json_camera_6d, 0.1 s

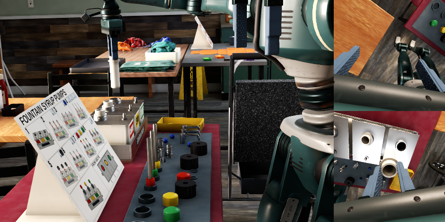R -182 -191 1753, 4 97 23, -34 -20 92, 29. L 144 -110 840, 3 97 23, -26 -21 94, 110. Base. Camera 499, -3 -97 -23
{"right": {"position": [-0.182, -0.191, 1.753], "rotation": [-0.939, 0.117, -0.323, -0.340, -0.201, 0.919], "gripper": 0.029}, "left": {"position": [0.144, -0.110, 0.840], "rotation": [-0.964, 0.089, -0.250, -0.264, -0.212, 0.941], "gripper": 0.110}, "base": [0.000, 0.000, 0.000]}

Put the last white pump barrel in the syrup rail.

{"right": {"position": [-0.186, -0.187, 1.788], "rotation": [-0.937, 0.113, -0.332, -0.349, -0.205, 0.914], "gripper": 0.000}, "left": {"position": [0.144, -0.110, 0.840], "rotation": [-0.964, 0.089, -0.250, -0.264, -0.212, 0.941], "gripper": 0.110}, "base": [0.000, 0.000, 0.000]}
